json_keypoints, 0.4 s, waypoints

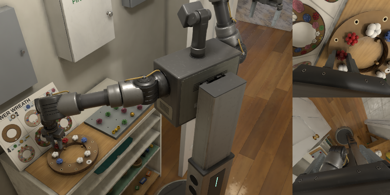R 30 -372 1486, 2 11 -99, -100 -7 -3, 110. L 417 616 895, 0 0 -100, -77 -64 0, 33. Base. Camera -736 764 2031, 67 -42 -62, -55 -83 -3
{"right": {"points": [27.3, -384.9, 1605.5, 94.3, -367.7, 1487.9, -35.3, -376.5, 1484.5]}, "left": {"points": [417.2, 615.7, 1014.8, 396.8, 598.7, 894.8, 437.4, 632.3, 894.7]}, "base": [0.0, 0.0, 0.000]}

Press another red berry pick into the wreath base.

{"right": {"points": [27.4, -385.0, 1605.5, 94.4, -367.8, 1487.9, -35.2, -376.6, 1484.5]}, "left": {"points": [417.1, 615.8, 1005.9, 409.4, 609.3, 885.9, 424.8, 622.1, 885.9]}, "base": [-0.1, 0.0, 0.000]}
